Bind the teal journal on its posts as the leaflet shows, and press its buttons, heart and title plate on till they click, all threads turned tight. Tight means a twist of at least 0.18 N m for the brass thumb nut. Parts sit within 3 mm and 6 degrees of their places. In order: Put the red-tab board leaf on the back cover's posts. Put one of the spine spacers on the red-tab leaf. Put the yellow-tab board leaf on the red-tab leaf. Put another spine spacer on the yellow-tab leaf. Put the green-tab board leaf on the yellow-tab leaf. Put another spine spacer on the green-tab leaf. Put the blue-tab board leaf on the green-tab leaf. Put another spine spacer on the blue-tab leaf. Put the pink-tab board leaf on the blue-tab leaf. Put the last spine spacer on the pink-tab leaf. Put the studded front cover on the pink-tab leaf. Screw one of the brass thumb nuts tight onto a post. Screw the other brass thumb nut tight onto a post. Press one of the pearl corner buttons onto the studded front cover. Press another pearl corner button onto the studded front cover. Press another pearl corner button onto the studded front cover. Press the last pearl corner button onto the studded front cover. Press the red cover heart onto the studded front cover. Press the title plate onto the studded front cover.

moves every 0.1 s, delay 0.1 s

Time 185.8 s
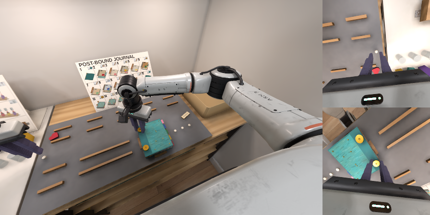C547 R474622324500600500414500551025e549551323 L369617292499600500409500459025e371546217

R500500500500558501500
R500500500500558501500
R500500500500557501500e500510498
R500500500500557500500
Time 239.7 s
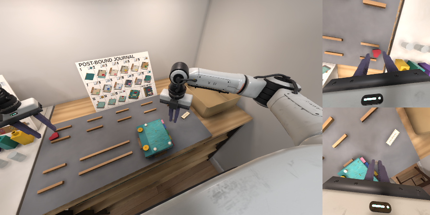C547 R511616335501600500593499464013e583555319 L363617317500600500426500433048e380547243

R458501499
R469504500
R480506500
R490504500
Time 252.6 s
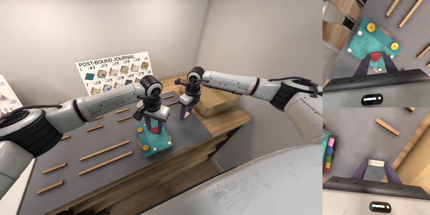C547 R537627354500600500572500569059e599553312 L492620323500600499407501537047e431551279

R489470487500503500500e498487504 L479484499
R479474475499506500500 L464492500
R470484468499508500500 L453497500500500500500
R466494463499509500500 L450499499
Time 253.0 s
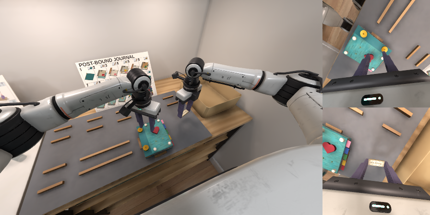C547 R529616345500600500578500563059e598550314 L478615323500600500407500537047e419549276

R465499461500509500500 L450500499
R465500461500509500500 L453500499e468501483
R464500461499509500500 L463500499e477503486
R465500462499509500500 L474501500
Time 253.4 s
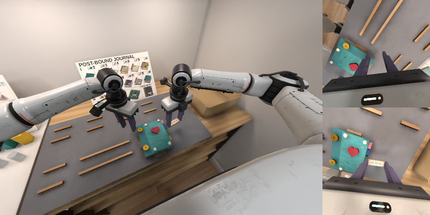C547 R513616327500600500586499552059e588553319 L458615323501600500407501537047e405549269

R467501464499509501500 L486501500
R471502468499508501500
R478504476500506500500
R485506484500504500500
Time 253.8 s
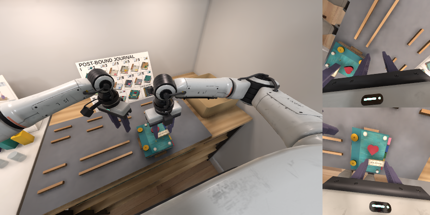C547 R501617314500600500591499541059e575556322 L454615323500600500407500537047e403549268

R493504492
R498501498
hold
hold
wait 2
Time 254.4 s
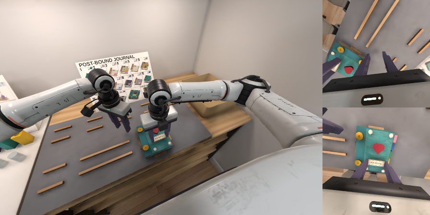C547 R499618311500600500592500540059e573557322 L454615323500600500407500537047e403549268

hold
R500504499500501500500
R500507499500502500500
R500507499
R500506500
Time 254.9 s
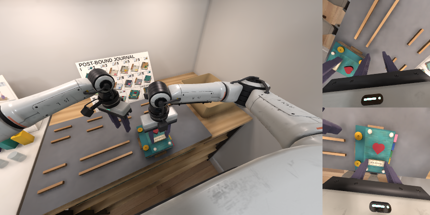C547 R499620311500600500592500538059e573558321 L454615323500600500407500537047e403549268

R500506500
R500506500
R500509500
R500513500
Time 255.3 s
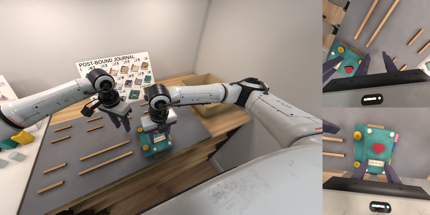C547 R499622311500600500592500538059e573559321 L454615323500600500407500537047e403549268

R500513500
hold
R500507500
R500502500
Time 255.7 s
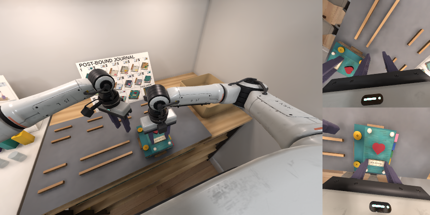C547 R499622311501600500592499538059e572559322 L454615323500600500407500537047e403549268

R500500500
R500498500
L500499500
R499498500
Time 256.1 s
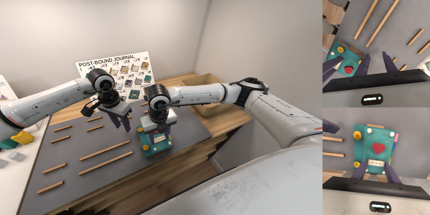C547 R499621311501600500592499538059e573559321 L454615323500600500407500537047e403549268

hold
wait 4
R500500500
R500501500500500501511
hold
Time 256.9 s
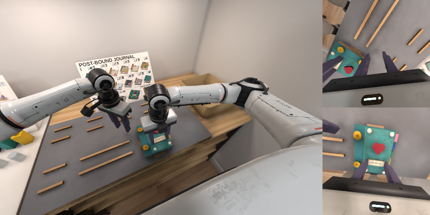C547 R499621311501600500592499538059e573559321 L454615323500600500407500537047e403549268

hold
hold
hold
hold
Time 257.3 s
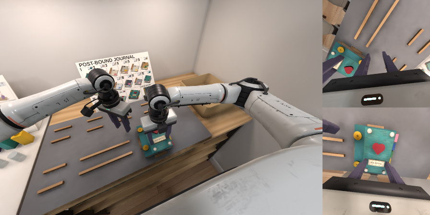C547 R499622311500600500592499538070e573559321 L454615323500600500407500537047e403549268

R500498500500499500500
R502489500500496500500
R505480501500492500500
R512481503500480500500
